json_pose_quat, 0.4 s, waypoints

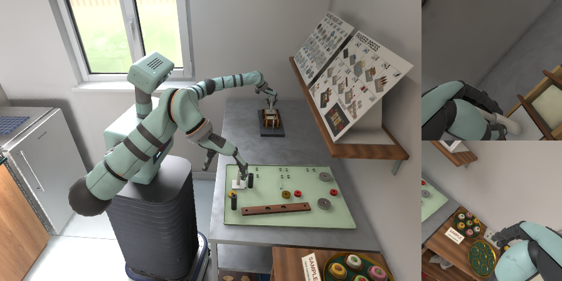R 455 -325 437, 0 0 -100, 100 0 0, 81, tips 13 -10 103, 18 89 104, 3 90 105. L 499 690 124, 3 6 -100, -96 -27 -4, 7, tips 13 -29 104, 21 -51 105, 5 -47 105. Base. Camera 580 -806 874, -25 78 -57, 96 28 -4
{"right": {"position": [0.455, -0.325, 0.437], "rotation": [0.001, -0.707, -0.707, 0.002], "gripper": 0.081, "thumb": [0.013, -0.010, 0.103], "index": [0.018, 0.089, 0.104], "middle": [0.003, 0.090, 0.105]}, "left": {"position": [0.499, 0.690, 0.124], "rotation": [0.030, -0.798, 0.601, 0.007], "gripper": 0.007, "thumb": [0.013, -0.029, 0.104], "index": [0.021, -0.051, 0.105], "middle": [0.005, -0.047, 0.105]}, "base": [0.000, 0.000, 0.000]}

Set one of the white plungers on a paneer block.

{"right": {"position": [0.456, -0.325, 0.437]}, "left": {"position": [0.499, 0.689, 0.123], "gripper": 0.013, "thumb": [0.013, -0.026, 0.105], "index": [0.021, -0.054, 0.106], "middle": [0.005, -0.051, 0.105]}}
